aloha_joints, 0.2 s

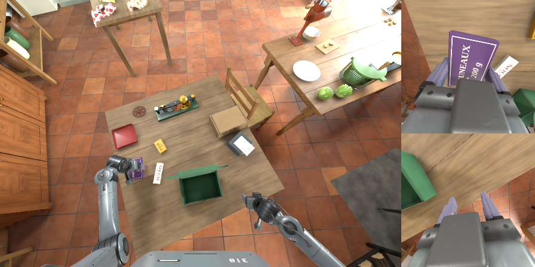R joints -41 44 -22 122 -11 -57 57, 182 -264 137, 21 0 -98, 1 -100 0, 60. L joints -8 7 24 84 -40 -75 29, 338 397 73, 0 0 -100, 22 -97 0, 84. Torso joints 659. Base. Head 0 69. Camera 216 0 986, 36 0 -93, 0 -100 0
[-0.143, 0.118, 0.417, 1.461, -0.701, -1.313, 0.509, 0.90, -0.708, 0.773, -0.380, 2.130, -0.184, -0.999, 0.989, 0.64, 0.659, 0.000, 0.000, 0.000, -0.001, 1.199]

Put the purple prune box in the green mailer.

[-0.298, 0.028, 0.407, 1.677, -0.724, -1.357, 0.547, 0.86, -0.707, 0.773, -0.381, 2.130, -0.183, -0.999, 0.988, 0.64, 0.659, 0.000, 0.000, 0.000, 0.002, 1.199]
